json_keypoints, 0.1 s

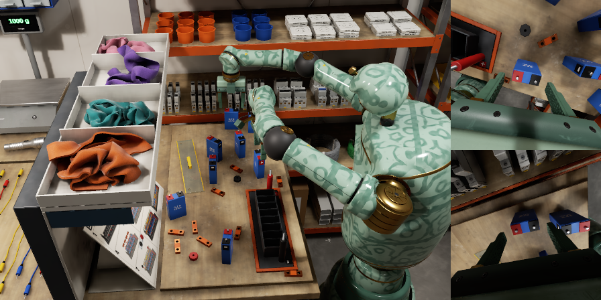R 637 -398 137, 0 0 -100, -98 -22 0, 78. L 467 -132 134, 0 0 -100, 44 -90 0, 78. Base. Camera 266 1084 1077, 21 -77 -61, -97 -25 -2
{"right": {"points": [637.1, -397.4, 257.1, 684.6, -387.2, 136.9, 589.0, -408.7, 137.3]}, "left": {"points": [467.1, -132.3, 254.0, 488.0, -176.4, 133.9, 445.2, -88.2, 134.0]}, "base": [0.0, 0.0, 0.000]}

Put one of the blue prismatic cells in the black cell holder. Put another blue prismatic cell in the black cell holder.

{"right": {"points": [637.7, -397.7, 227.3, 685.3, -387.6, 107.2, 589.6, -408.7, 107.5]}, "left": {"points": [467.8, -132.5, 225.3, 488.7, -176.6, 105.3, 445.9, -88.5, 105.4]}, "base": [0.1, 0.1, -0.001]}
